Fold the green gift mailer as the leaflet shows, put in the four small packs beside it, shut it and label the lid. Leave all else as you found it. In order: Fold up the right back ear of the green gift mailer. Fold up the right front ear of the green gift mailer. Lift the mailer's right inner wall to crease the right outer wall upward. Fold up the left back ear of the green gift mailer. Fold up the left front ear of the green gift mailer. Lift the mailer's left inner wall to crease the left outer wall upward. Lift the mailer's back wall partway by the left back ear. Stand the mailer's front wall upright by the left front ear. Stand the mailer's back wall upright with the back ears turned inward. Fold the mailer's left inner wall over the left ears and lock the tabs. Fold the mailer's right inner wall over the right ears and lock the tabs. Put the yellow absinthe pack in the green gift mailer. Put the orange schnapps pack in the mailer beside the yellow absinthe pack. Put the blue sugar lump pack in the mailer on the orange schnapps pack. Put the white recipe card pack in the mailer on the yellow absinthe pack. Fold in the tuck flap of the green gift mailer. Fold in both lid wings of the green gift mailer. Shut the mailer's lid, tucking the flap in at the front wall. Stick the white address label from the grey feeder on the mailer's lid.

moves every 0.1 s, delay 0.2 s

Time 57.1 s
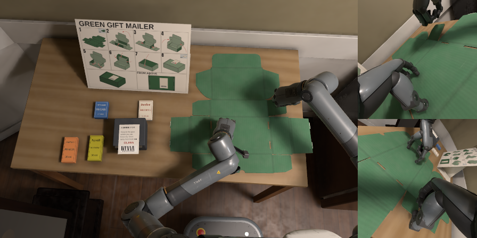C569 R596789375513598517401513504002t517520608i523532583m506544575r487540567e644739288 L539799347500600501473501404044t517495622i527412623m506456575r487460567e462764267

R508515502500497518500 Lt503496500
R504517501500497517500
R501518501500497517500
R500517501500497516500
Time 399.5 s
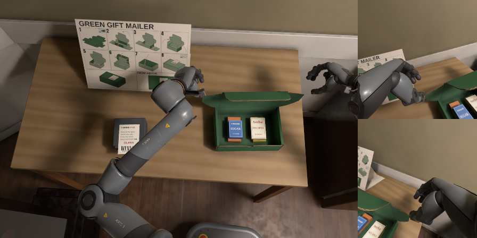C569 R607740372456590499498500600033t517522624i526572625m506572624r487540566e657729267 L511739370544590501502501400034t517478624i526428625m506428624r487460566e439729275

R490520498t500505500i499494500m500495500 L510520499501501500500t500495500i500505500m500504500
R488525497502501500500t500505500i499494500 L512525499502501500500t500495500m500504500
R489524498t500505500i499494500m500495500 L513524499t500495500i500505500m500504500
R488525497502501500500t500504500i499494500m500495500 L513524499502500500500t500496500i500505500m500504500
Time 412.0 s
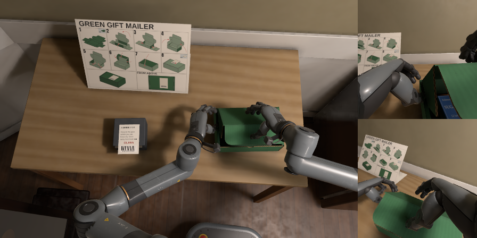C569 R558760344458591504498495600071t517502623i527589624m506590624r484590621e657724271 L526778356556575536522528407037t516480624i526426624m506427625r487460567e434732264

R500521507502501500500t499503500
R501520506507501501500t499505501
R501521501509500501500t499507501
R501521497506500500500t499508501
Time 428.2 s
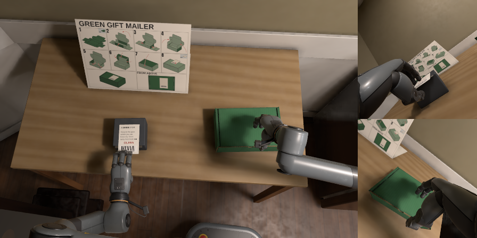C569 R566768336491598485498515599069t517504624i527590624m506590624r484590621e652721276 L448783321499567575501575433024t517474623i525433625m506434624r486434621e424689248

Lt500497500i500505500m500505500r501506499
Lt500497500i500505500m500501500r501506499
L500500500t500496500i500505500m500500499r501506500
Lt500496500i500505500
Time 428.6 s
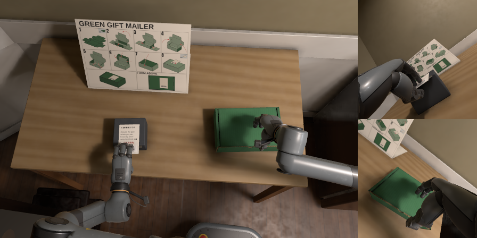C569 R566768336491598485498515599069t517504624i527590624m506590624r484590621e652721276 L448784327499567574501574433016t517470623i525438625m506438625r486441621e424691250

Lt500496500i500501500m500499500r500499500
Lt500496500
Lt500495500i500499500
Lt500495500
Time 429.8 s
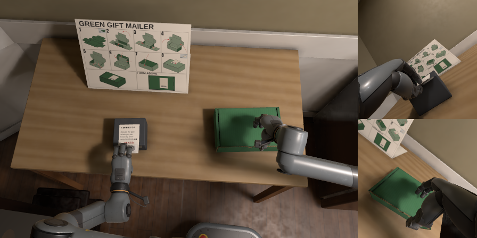C569 R566768336491598485498515599069t517504624i527590624m506590624r484590621e652721276 L448782327499567574501574433002t517460622i524443624m506440624r487444620e424690250

L500482496t501495499i500505499
L501480496t501495498m500501500
L500479496m500502500
L500480496t501495498i500504498
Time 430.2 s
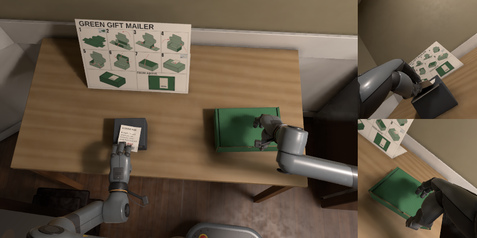C569 R566768336491598485498515599069t517504624i527590624m506590624r484590621e653721276 L448775326499567574501574433000t517458622i524446624m506440624r487444620e425684246

L500487497
hold
Li500504499m500502499
hold
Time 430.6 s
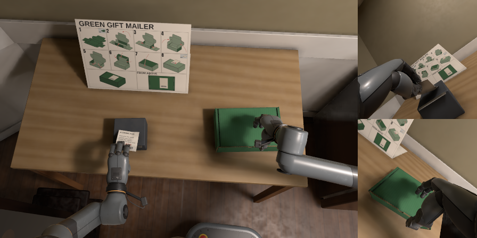C569 R566768336491598485498515599069t517504624i527590624m506590624r484590621e652721276 L448768325499567574501574433000t517458622i524446623m506441624r487444620e426677240

hold
hold
L501500500
hold
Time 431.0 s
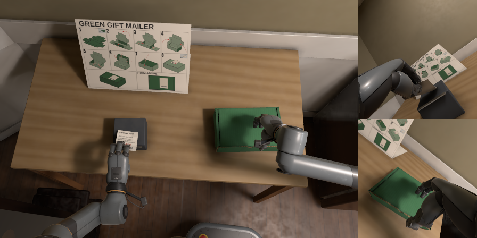C569 R566768336491598485498515599069t517504624i527590624m506590624r484590621e652721276 L448768325499567574501574433000t517458622i524446624m506442624r487444620e426677240

L500500501t500495499
hold
hold
Lm500502499
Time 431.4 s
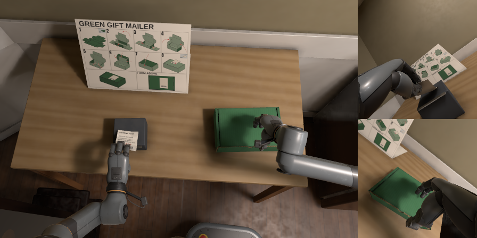C569 R566768336491598485498515599069t517504624i527590624m506590624r484590621e652721276 L448768325499567574501574433000t517458622i524446624m506442624r487444620e426678240

R503496502501496500500t500504499i499493500m500494500r500495500 L505494500t501494498m500503499
R509490505501488501500t500510499i499488500m500489500r501490500 L513483500
R514489508501482501500t500511500i499487500m500488500r501489500 L525479502
R517493510502478502500t500512500i499488500m500488500r501488500 L536485504502500500500
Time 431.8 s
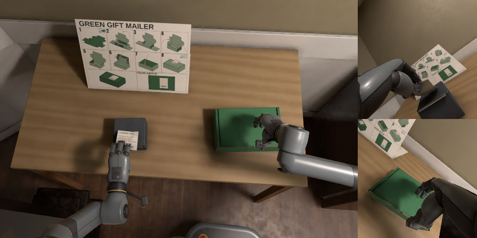C569 R567767337492599485494514599064t517506624i527586625m506587624r484587621e653721276 L449767325499567574501574433000t517458622i524446624m506442624r487444620e427677240

R517498511502477502500t500511500i499488500m500488500r501488500e514487489 L543493507503500500500
R516501511502477502500t500509500i499490500m500489500r501488500 L545499509503500500500
R515501511502476502500t500509500i500495500m500495500r501494500 L546501509503500500500
R517500511502476502500t500501500i500499500m500499500r500496500 L547502508503500500500
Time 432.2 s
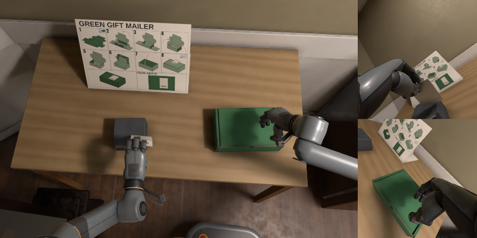C569 R574765341494599486462511592034t517520623i526570625m506571625r485572621e659716272 L465761327499565576501576435000t517458622i524446624m506442624r487444620e427677240

R517499511502476502500t500508498i499494499m500497499 L548501507503500500500
R517500511502476502500t499500500i500498500m500498500 L548501507503500500500e503537536
R517501511502476501500t500504500i500498500 L547502508503500500500e507538538
R517501511502476501500t501516496i499492498m500495499 L547502509503501500500e513540538
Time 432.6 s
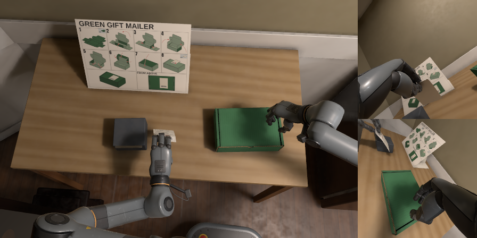C569 R581765346496599487432507573022t517527623i525564624m506566624r486566621e661712270 L485762331498562579501579438000t517458622i524446624m506442624r487444620e425691252

R517501511502476502500t500499500i500501500m500500501 L547502509503500500500e517541537
R517500511502476502500t500497501m500501500 L547501508503500500500e521540535
R517500510502476502500 L548501507503501500500e526538533
R517500510502476501500m500501500 L548501508504501500500e530536532
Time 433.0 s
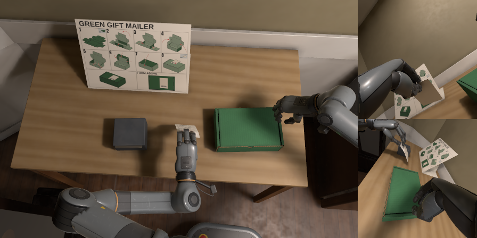C569 R588765350498599489411504545013t517533622i525561624m506564624r486566621e660712272 L506762335498558581501581442000t517458622i524446624m506442624r487444620e429708269

R516500511502477501500 L547502508503500500500e534534530
R516501511502477502500 L547502508503500500500e536531527
R513500508502481501500 L547501508503500500500e539528524
R507500503501490500500 L547501507503500500500t501495498m500503498e540525521
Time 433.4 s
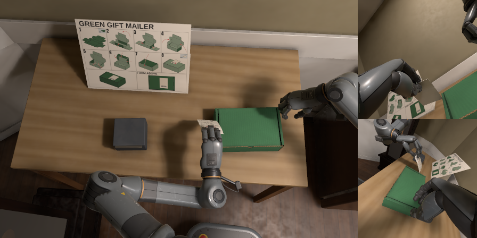C569 R595765355499600491401500512021t517528624i525565624m506566625r486566621e654714277 L526763338498554584501584446000t517458622i524446624m506442624r487444620e442723283

L547501507503501500500e541523517
L548501507503501500500e543520515
L548501508503500500500e544517513
L547501508503500500500e544514511
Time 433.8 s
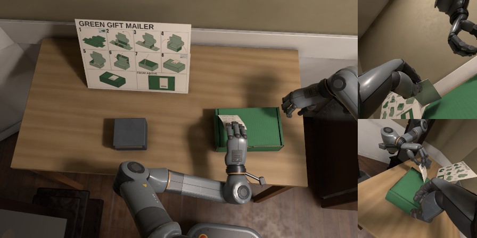C569 R598765356499600492400499498021t517528624i525565624m506566625r486566621e650714281 L547763342498550587501587450000t517458622i524446624m506443623r487444620e459735292

L536501506502501500500e534509507
L517501502
R499499500 L503500500
hold
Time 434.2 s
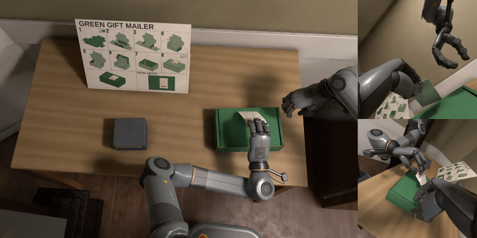C569 R598766356500600492400500498021t517528624i525565624m506566625r486566621e650714281 L564764345498547588501588453000t517458622i524446624m506443623r487444620e478741296

hold
hold
hold
R501501501
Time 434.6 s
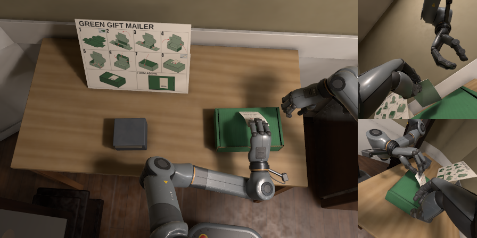C569 R598765356500600492400500498021t517528624i525565624m506566625r486566621e650714281 L564764345499547588501588453000t517458622i524446624m506443623r487444620e478741297

hold
hold
hold
R481503503 L500509497
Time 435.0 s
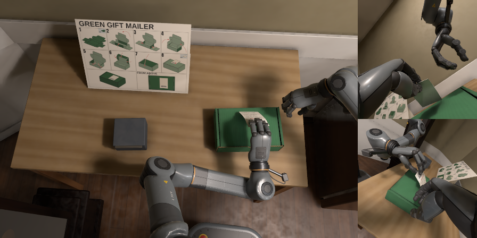C569 R598766357500600492400500498021t517528624i525565624m506566625r486566621e650714281 L564764345499547588500588453000t517458622i524446624m506443623r487444620e478741297

R461507505 L501517494501500500500
R451508506 L500520492
R455507506 L499517492
R472505503 L500515492e501515488
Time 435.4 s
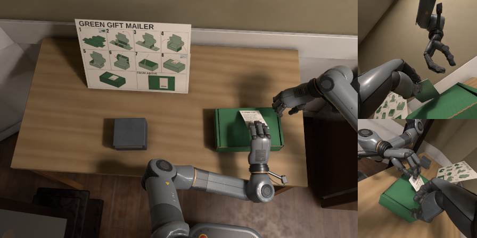C569 R588768358500600492400500498021t517528624i525565624m506566625r486566621e646715283 L564768343499546589500589454000t517458622i524446624m506443623r487444620e479743295

L501514492
L501513494
L501511497
L500507499
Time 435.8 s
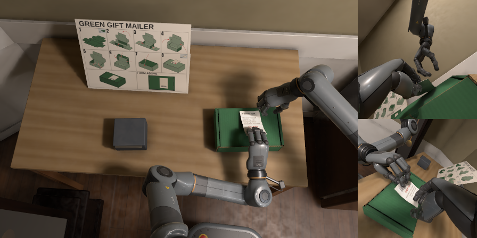C569 R578769359500600492400500498021t517528624i525565624m506566625r486566621e640717287 L564775340499546589500589454000t517458622i524446624m506443623r487444620e479748291

hold
hold
hold
hold
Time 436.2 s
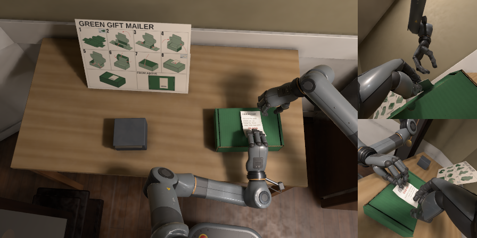C569 R578769360500600492400500498021t517528624i525565624m506566625r486566621e640717287 L564778340499546589500589454000t517458622i524446624m506443623r487444620e480750290

hold
R499499500
hold
hold
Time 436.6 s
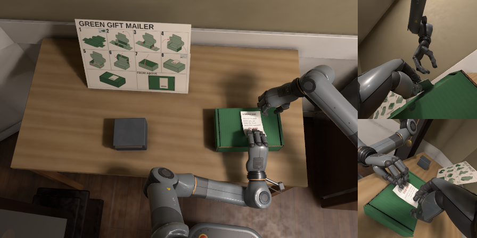C569 R578769359500600492400500498021t517528624i525565624m506566625r486566621e640717287 L564778340499546589500589454000t517458622i524446624m506443623r487444620e480750290

hold
L502500499
L503500498500501500500
L504500497
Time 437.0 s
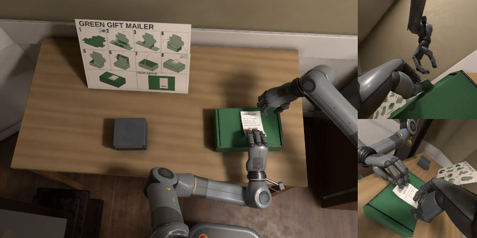C569 R578769359500600492400500498021t517528624i525565624m506566625r486566621e640717287 L564777340499546589500589454000t517458622i524446624m506443623r487444620e480750290

L504500497500501500500
L503500498
hold
hold
